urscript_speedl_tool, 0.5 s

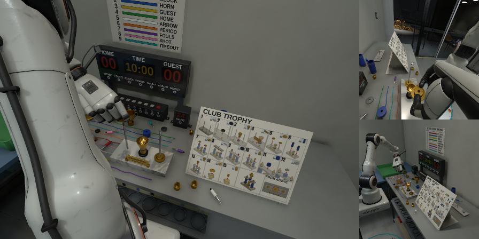R -192 413 516, 30 92 24, 69 -3 -73, 12, tips 26 43 154, 25 89 157, 9 64 90, -15 60 80, -31 59 73. Base. Camera 634, 5 62 78, 100 -8 0

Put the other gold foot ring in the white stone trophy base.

speedl(in_tool([-0.014, -0.001, 0.030, -0.03, 0.01, 0.00]), a=5)
rq_move(255)
set_thumb([0.000, 0.000, 0.000])
set_index([0.000, 0.000, 0.000])
set_middle([0.000, -0.002, 0.004])
set_ring([0.000, 0.000, 0.003])
set_little([0.000, -0.001, 0.003])
set_base([0.000, 0.000, 0.000])
